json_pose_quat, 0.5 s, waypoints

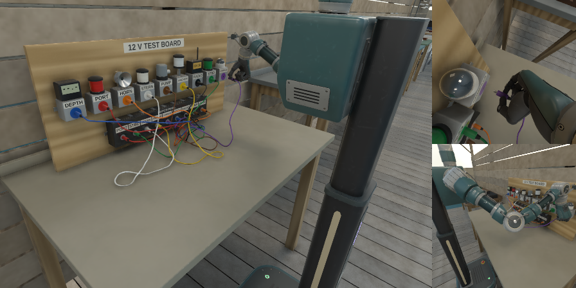R 625 -405 204, 36 48 -80, 0 -86 -51, 0, tips 19 36 106, 18 57 108, 7 45 63, -10 44 56, -22 42 50. Base. Camera -195 711 557, 56 -69 -46, -76 -64 5
{"arm": {"position": [0.625, -0.405, 0.204], "rotation": [0.262, -0.948, 0.047, -0.177], "gripper": 0.000, "thumb": [0.019, 0.036, 0.106], "index": [0.018, 0.057, 0.108], "middle": [0.007, 0.045, 0.063], "ring": [-0.010, 0.044, 0.056], "little": [-0.022, 0.042, 0.050]}, "base": [0.000, 0.000, 0.000]}

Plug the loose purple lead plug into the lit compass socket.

{"arm": {"position": [0.625, -0.404, 0.204], "rotation": [0.261, -0.947, 0.052, -0.178], "thumb": [0.020, 0.050, 0.098], "index": [0.022, 0.040, 0.098], "middle": [0.007, 0.046, 0.061], "ring": [-0.010, 0.045, 0.054]}}
